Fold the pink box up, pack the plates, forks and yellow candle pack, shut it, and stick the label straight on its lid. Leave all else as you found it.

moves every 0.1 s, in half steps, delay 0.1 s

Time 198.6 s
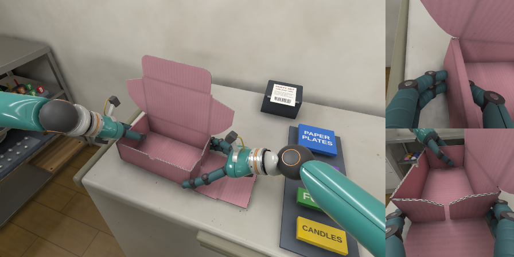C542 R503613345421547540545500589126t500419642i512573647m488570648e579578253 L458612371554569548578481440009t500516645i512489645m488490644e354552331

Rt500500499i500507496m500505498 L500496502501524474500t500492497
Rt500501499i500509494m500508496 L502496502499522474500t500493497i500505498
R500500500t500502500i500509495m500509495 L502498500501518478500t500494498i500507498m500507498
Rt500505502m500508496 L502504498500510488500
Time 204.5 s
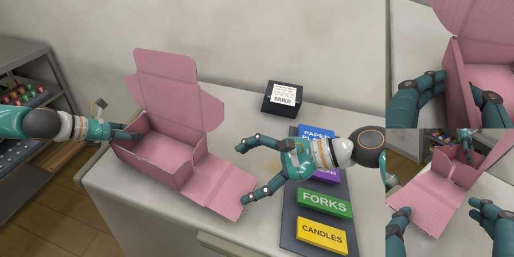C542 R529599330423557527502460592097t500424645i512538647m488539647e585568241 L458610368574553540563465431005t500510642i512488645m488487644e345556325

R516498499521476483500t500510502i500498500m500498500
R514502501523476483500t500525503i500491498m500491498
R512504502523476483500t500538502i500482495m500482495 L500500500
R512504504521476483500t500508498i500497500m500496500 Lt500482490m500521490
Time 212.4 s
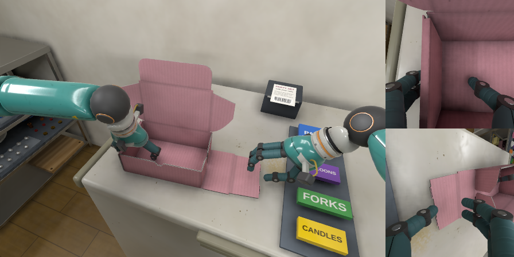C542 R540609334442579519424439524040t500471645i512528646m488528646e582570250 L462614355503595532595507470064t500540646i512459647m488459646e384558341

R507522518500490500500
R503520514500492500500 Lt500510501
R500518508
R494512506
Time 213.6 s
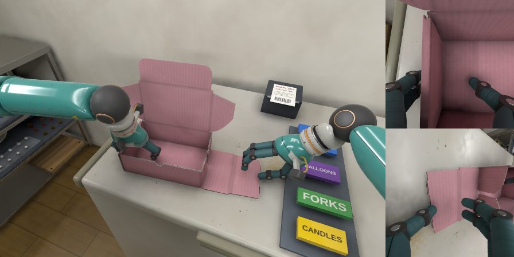C542 R537611337442580516423440520043t500467646i512528646m488528646e579572255 L461614355503595532595507470065t500541645i512459647m488459646e384558341

R492480502t500503500 Lt500512501
R490474504t500505499
R484470505t500506499
R476468507t500508499
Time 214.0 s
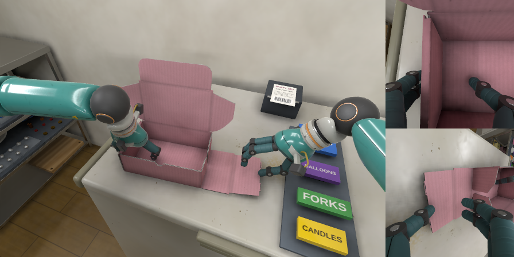C542 R536606338442580516423440520046t500465646i512528646m488528646e579570256 L461614355503595532595507470065t500541645i512459647m488459646e384558341

R468468509t500509499e495484516
R460472511t500511498
R452478512t500512498 Lt500512502
R454490512t500513498
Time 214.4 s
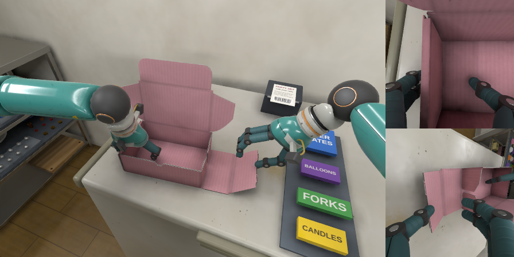C542 R531598339443580516422441520042t500469645i512528646m488528646e579567259 L461614355503595532595507470065t500541645i512459647m488459646e384558341

Rt500510499
R488512504t500502501 Lt500511501
Rt500497502
Rt500493503
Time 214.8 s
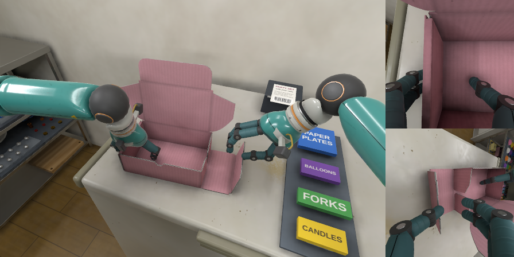C542 R527598340442580516423440519029t500482643i512528646m488528646e578567260 L461614355503595532595507470066t500542646i512459647m488459646e384558341

Rt500490503 Lt500510500
Rt500488503
Rt500487503
Rt500486503 Lt500510501
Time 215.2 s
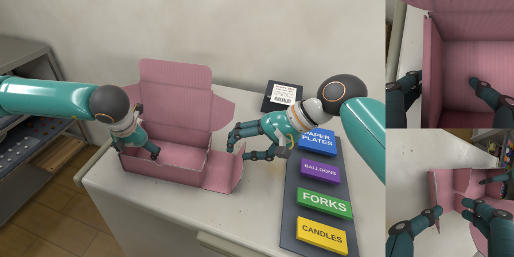C542 R527598340441579516423439519032t500478643i512528646m488528646e578567260 L461614355503595532595507470065t500541645i512459647m488459646e384558341

Rt500486503
Rt500486504 Lt500509501
Rt500487504
Rt500487503
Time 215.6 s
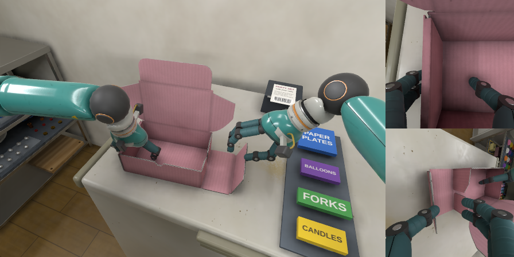C542 R527597340442580516423439519038t500473645i512528646m488528646e578567260 L461614355503595532595507470065t500541645i512459647m488459646e384558341

Rt500488503
hold
Rt500489502
Rt500489502
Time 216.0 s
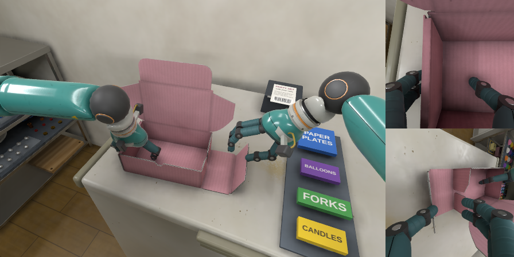C542 R528597340442580516423440519040t500471646i512528646m488528646e578567260 L461614355503595532595507470065t500541645i512459647m488459646e384558341

hold
Rt500491502 Lt500509501
hold
Rt500492502
R506520500498498504500t500493502
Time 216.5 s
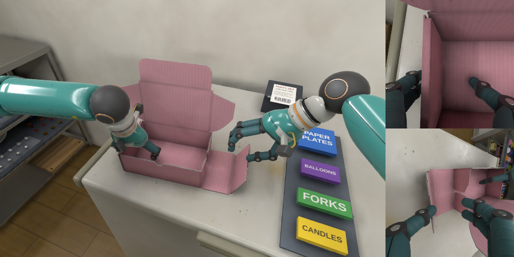C542 R528597340442580516422440519042t500469646i512528646m488528646e578566260 L461614355503595532595507470065t500541645i512459647m488459646e384558341

R528520497
R542526494t500495502 Lt500508501
R548532492
R542538492t500506499
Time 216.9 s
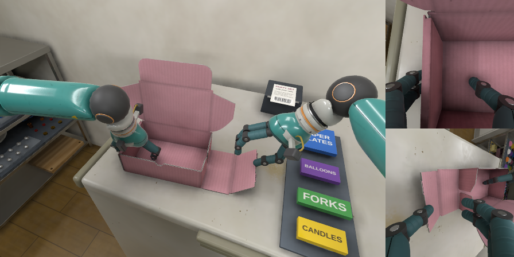C542 R534600339441580515423439519048t500463648i512528646m488528646e579568257 L461614355504595532595507470065t500541645i512459647m488459646e384558341

R530546495t500508498
R510542500
R490532506
R476514509
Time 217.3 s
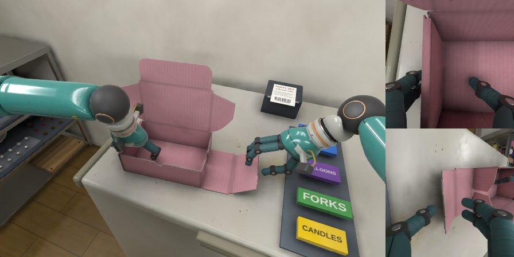C542 R539608337441579515423439519042t500469646i512528646m488528646e579571255 L461614355503595532595507470065t500541645i512459647m488459646e384558341

R468490511t500502499m500499500
R466466511t500503499i500499500e497480514
R468450509t500508498i500495499m500495499
R466446509t500512497i500491498m500491498 Lt500508501
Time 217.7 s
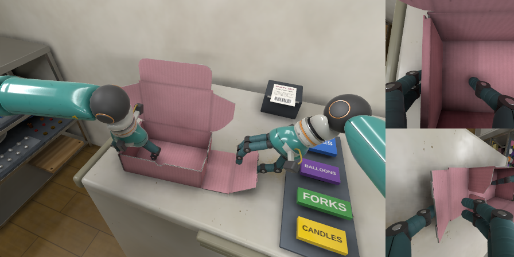C542 R532605339441579515423439519038t500472645i512527646m488527646e578569258 L461614355503595532595507470065t500541645i512459647m488459646e384558341

R460448513t500513497i500491498m500490498
R453452514t500506498i500496499m500496499
R449454514t500494503i500503502m500504502
R445462514t500491503m500505502
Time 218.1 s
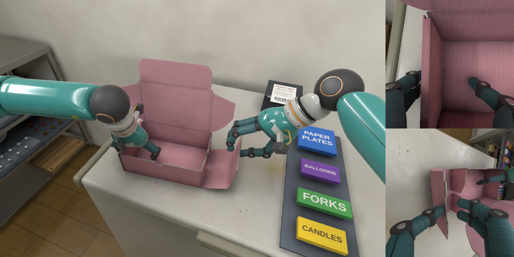C542 R523593342441579515423439519020t500482643i512519644m488519645e576565264 L461614355503595532595507470065t500541645i512459647m488459646e384558341

R443468516t500491503
R439476516
R437482518i500499500m500499500
R476494509504500500500t500506498i500497499m500497499
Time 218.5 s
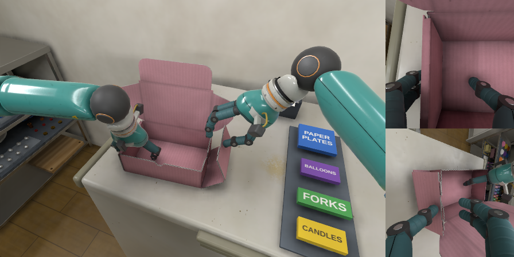C542 R512587344441579515423439519035t500471647i512523647m488523647e572564270 L461614355503595532595507470065t500541645i512459647m488459646e384558341

R534504499510500500500t500510497i500495499m500495499
R578514491514500501500t500511497i500495499m500495499e538502445
R591516487514498501500t500508498i500495499m500495499
R587516487512498500500t500503500i500498500m500498500
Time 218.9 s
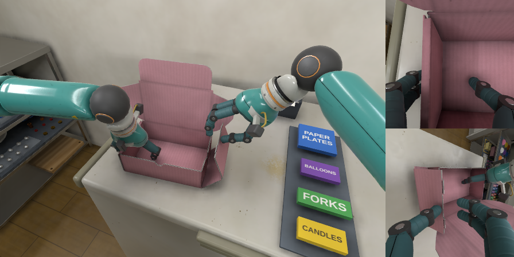C542 R516587344441578520423438515023t500479644i512519646m488519646e574564266 L461614355503595532595507470065t500541645i512459647m488459646e384558341

R585520487510500500500t500502500i500498500m500498500
R583524485508500500500t500497502i500503501m500503501
R579530485
R565538486
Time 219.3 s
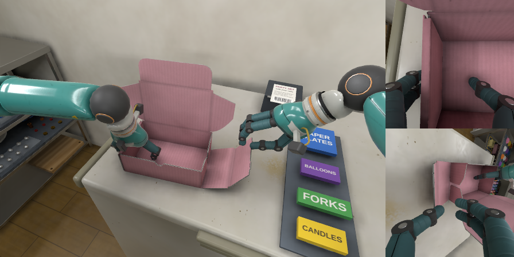C542 R534591341441576526423437510018t500482644i512517646m488517646e580565255 L461614355504595532595507470065t500541645i512459647m488459646e384558341

R544544492
R526552497
R512556500e500516490
R502544502e500510494
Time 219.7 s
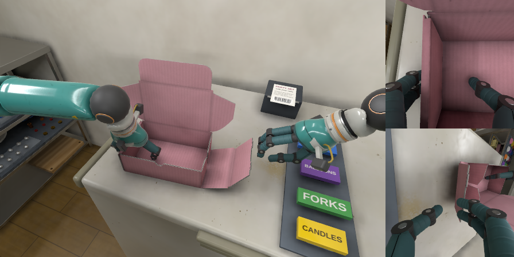C542 R544601338441576526423437509023t500479646i512520646m488520646e582569250 L461614355503595532595507470065t500541645i512459647m488459646e384558341

R500520502
hold
hold
R496502504500500502500t500499500i500501500m500501500
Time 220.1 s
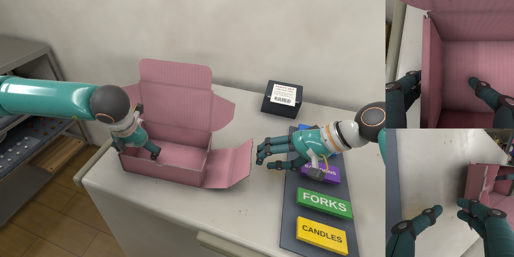C542 R544605338441577526423437510023t500479646i512520646m488520646e582570250 L462614355503595532595507470065t500541645i512459647m488459646e384558341

R476502509500500504500t500490500i500510500m500509500
R453498514502500506500t500489500i500511500m500510500
R443484518
R443472516500500502500m500505500
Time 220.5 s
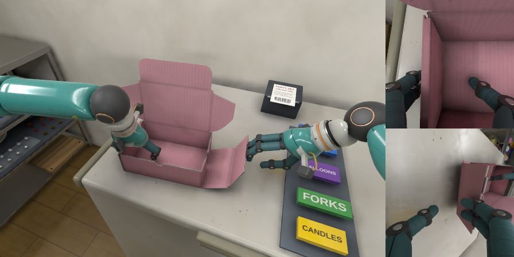C542 R536603340439574527425435509042t500470646i512529646m488528646e581571252 L462614355503595532595507470064t500541645i512459647m488459646e384558341

R441468516i500503501
R439472518
R435480520
R435488520i500501500
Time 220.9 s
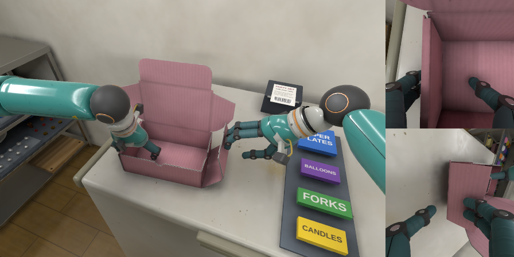C542 R524597343438574526425435509045t500468646i512530647m488530646e579571257 L462614355503595532595507470064t500541645i512459647m488459646e384558341

R437498520e483498531
R441506520500500498500
R451512520502502494500
R463516521504502488500t500499500i500502500m500501500
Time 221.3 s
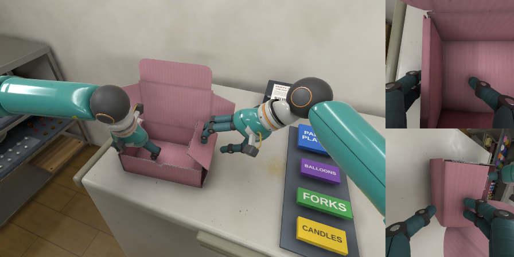C542 R511597347439575527424435509046t500468646i512531647m488531646e575570264 L461614355503595532595507470065t500541645i512459647m488459646e384558341

R473522517509504484500
R481526513513504480500
R488534510517506477500
R492536506521508473500t500501500
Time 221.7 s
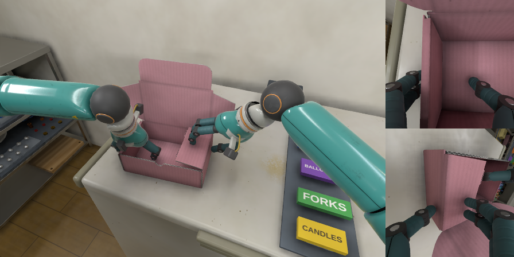C542 R506602350452580535416447506048t500468646i512533646m488531646e572571268 L462614355503595532595507470065t500541645i512459647m488459646e384558341

R496534502523510471500t500505499i500496500m500497500
R498532500521510471500t500506499i500495500m500496500 Lt500509501
R498532498517510471500
R500530498515512471500t500504499i500495499m500496499
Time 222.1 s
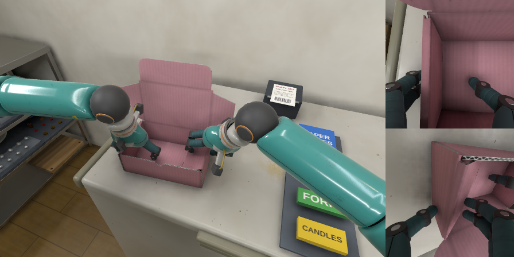C542 R505609350472582551406465505041t500472645i512531646m488528646e572571267 L462614355503595532595507470065t500541645i512459647m488459646e384558341

R502528498513514472500t500504499i500494499m500496499
R504524498509514476500t500505499i500494499m500496499
R508516498505510482500t500505500i500494500m500496500
R512508496502506488500t500505500i500494500m500496500 Lt500509502
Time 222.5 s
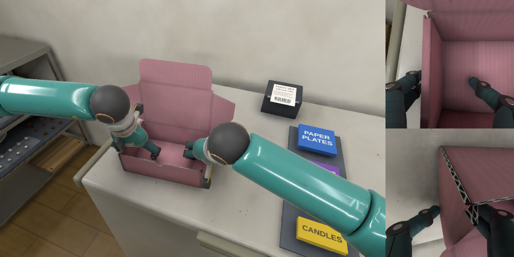C542 R506613349490581558403480511033t500476644i512527646m488524645e570573270 L461614355503595532595507470065t500541645i512459647m488459646e384558341

R516504497500506492500t500506499i500493499m500495500
R516504497498504494500t500506498i500490498m500494499
Rt500506499i500489498m500493499
R508502500498500500500t500506499i500488498m500493499 Lt500505500
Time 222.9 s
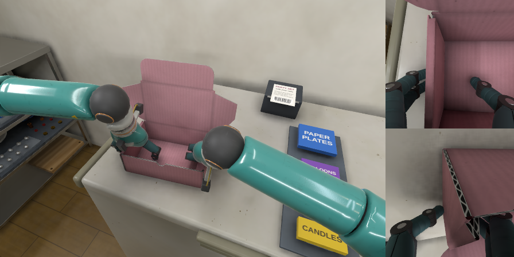C542 R508613348496581558402485514024t500482643i512526646m488521646e570572270 L462614356504595532595506470069t500546646i512459647m488459646e384558341

Rt500507498m500493498 Lt500503500
Rt500509497i500487497m500491498 Lt500502500
R502502502t500509497i500487497 L502500502500500500500t500501500
Rt500510496i500486496m500490497 Lt500500501
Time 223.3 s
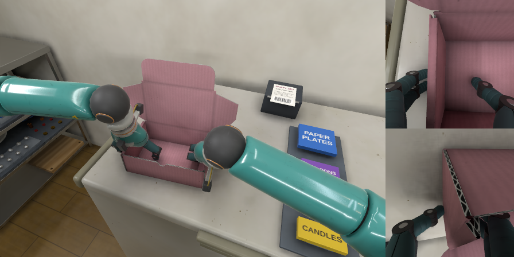C542 R508613348496581558402485514020t500484643i512523647m488519646e570572270 L462614355505595532595505470070t500546646i512459647m488459646e384558341

Rt500511496i500486496m500490497 Lt500498500
R500500500t500512495m500489496 L500502500t500496500
Rt500513495i500486496
Rt500514495i500486496m500488496 Lt500496499
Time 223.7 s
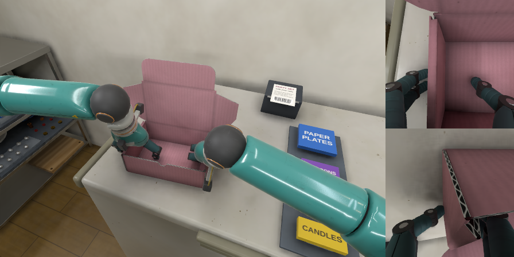C542 R508613348496581558402485514018t500484643i512522646m488518646e570572270 L462614356504595532595506470068t500544646i512459647m488459646e384558341

Rt500515494i500485495 L498504500500500502500
R498500500502498502500t500515494i500484495m500487496 L496516498500500506500
R498500500502498504500t500516493i500483494m500486495 L494522498502500510500t500498500
R500500500502498506500t500517493i500483494m500485495 L494524498
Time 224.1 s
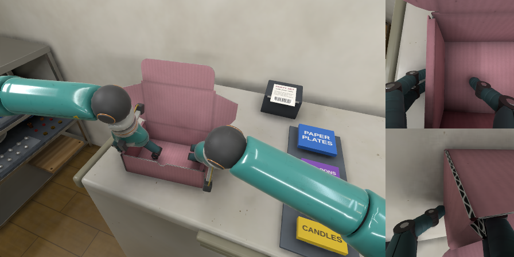C542 R508613348495581558402484513016t500486643i512521647m488517646e570572270 L462614356503594533595507470065t500542645i512459647m488459646e385558341

R500500500500496506500t500518492i500482494m500485494
R498498500500496506500m500484494
R498498502t500518491i500482493m500484493 Lt500500502
R498498502502496504500t500519491i500482493m500483493
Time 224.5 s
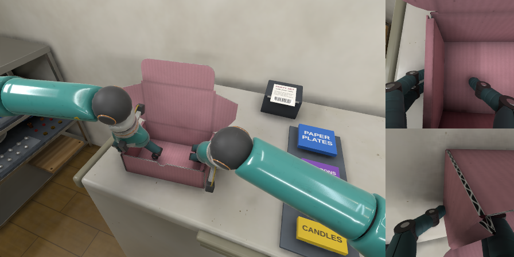C542 R508613348491581558403481511014t500486643i512519647m488516646e572573268 L462614356503594533595507470065t500541644i512459647m488459646e385558341

R498498502502496506500t500520490
Ri500481492m500483492 Lt500501502
Rt500521489m500482492
hold
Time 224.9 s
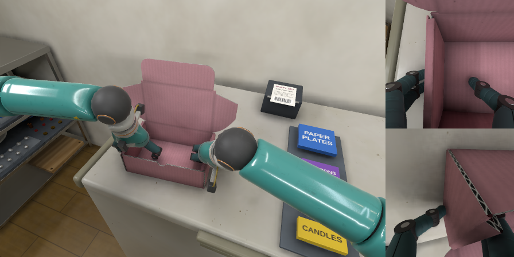C542 R509613348488580559403479510013t500487643i512518647m488516646e572573267 L462614356504594533595507470064t500541645i512459647m488459646e385558341

Rt500522488i500480491m500481491
Lt500502501
hold
Rt500523488i500479491m500480491
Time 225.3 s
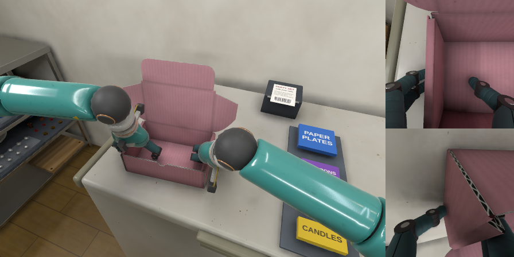C542 R509614348488580559403479510012t500488642i512518646m488515646e572573267 L462614356504594533595507470065t500541646i512459647m488459646e385558341

hold
R496496502500500498500
R494496500498506492500
R492496500498510488500 Lt500503501
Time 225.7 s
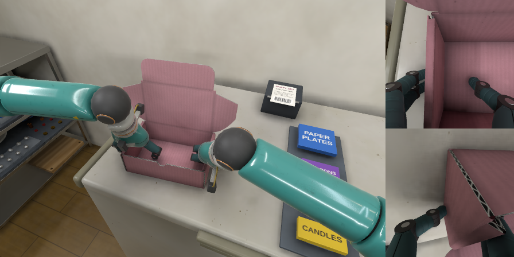C542 R509614348492581558402482512010t500488642i512516646m488514646e571573268 L462614356504594533595507470065t500541646i512459647m488459646e385558341

R492496500497510486500
R494496500497510486500
R494498500497512484500
R494498500497512484500 Lt500503501
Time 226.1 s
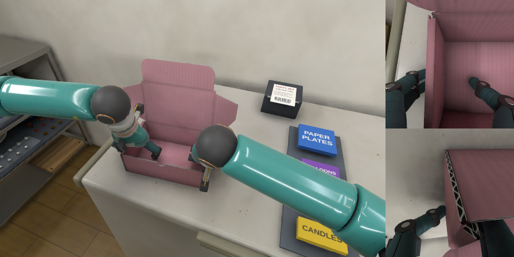C542 R509614348503582557402491519009t500488643i512515645m488513645e568572272 L462614356504594533595507470065t500542645i512459647m488459646e385558341

R494498500497512484500t500523487i500484492
R496498498497510486500
Lt500503501
Rt500525486i500483493m500482492
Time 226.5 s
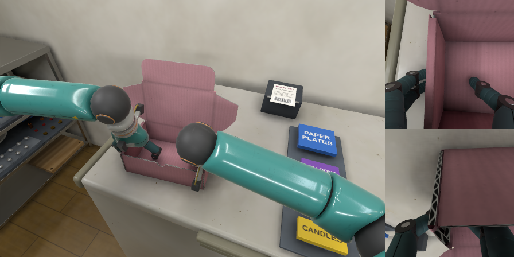C542 R508614348516583554403502526008t500488643i512513644m488512645e563571278 L462614355504594533595507470065t500542645i512459647m488459646e385558341

Lt500503501
hold
hold
R498498502502496508500
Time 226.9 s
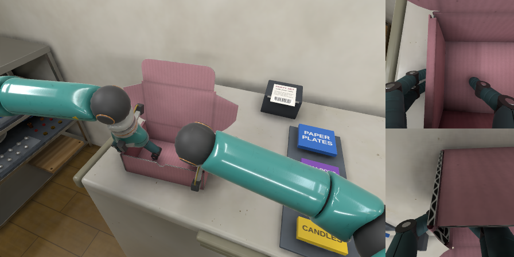C542 R508614348516583554403502526007t500488643i512513645m488512645e563571279 L462614355504594533595507470065t500542645i512459647m488459646e385558341

R500496504503488518500
R500496504505484522500
R498496504507486522500 Lt500504501
R498494506507486522500 Lt500504501
